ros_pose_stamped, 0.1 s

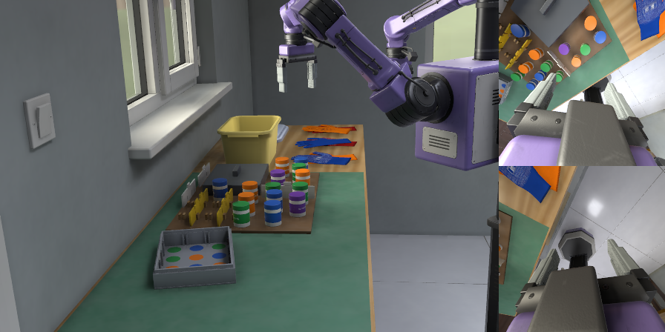R 513 -152 241, 0 0 -100, 0 -100 0, 94. L 514 248 318, 0 0 -100, -2 -100 0, 94. Base. Camera -966 1327 604, 82 -50 -28, -53 -85 -5
right_pose: {position: {x: 0.5131, y: -0.1518, z: 0.2409}, orientation: {x: -1.000, y: 0.000, z: 0.000, w: 0.000}}
right_gripper: {position: 0.0940}
left_pose: {position: {x: 0.5142, y: 0.2484, z: 0.3182}, orientation: {x: -1.000, y: 0.008, z: 0.000, w: 0.001}}
left_gripper: {position: 0.0940}
base: {forward: 0.0000, left: 0.0000, turn_left: 0.000}

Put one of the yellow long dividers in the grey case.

right_pose: {position: {x: 0.5131, y: -0.1512, z: 0.2410}, orientation: {x: -1.000, y: 0.000, z: 0.000, w: 0.000}}
left_pose: {position: {x: 0.5123, y: 0.3033, z: 0.2846}, orientation: {x: -0.999, y: 0.055, z: 0.000, w: 0.000}}
left_gripper: {position: 0.0540}
